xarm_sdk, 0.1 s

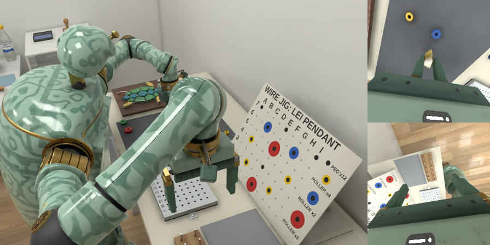R 419 -399 314, 0 1 -100, -97 -26 -1, 110. L 388 283 64, 2 -1 -100, 54 -84 2, 22. Base. Camera 369 -881 812, 4 83 -56, 99 -9 -5
right.set_servo_cartesian([419.1, -399.5, 313.7, -179.7, 0.4, -75.0])
right.set_gripper_position(850)
left.set_servo_cartesian([387.5, 283.2, 64.5, 178.8, -0.5, 32.4])
left.set_gripper_position(172)
base.move(0.0, 0.0, 0.0)

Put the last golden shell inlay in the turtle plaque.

right.set_servo_cartesian([419.0, -399.5, 313.9, -179.7, 0.3, -75.0])
left.set_servo_cartesian([354.7, 338.2, 64.0, 179.4, -0.2, 55.4])
left.set_gripper_position(107)
base.move(0.3, 0.0, 0.0)
